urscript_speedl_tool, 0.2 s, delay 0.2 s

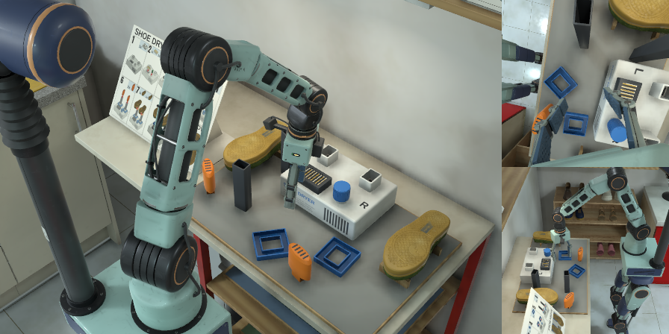R 78 1038 1069, -7 100 3, 29 -1 96, 84. Base. Camera 1187, -2 67 74, 100 3 0

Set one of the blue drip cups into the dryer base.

speedl(in_tool([0.095, -0.133, 0.116, 0.01, -0.12, -0.86]), a=5)
rq_move(74)
set_base([0.000, 0.000, 0.00])
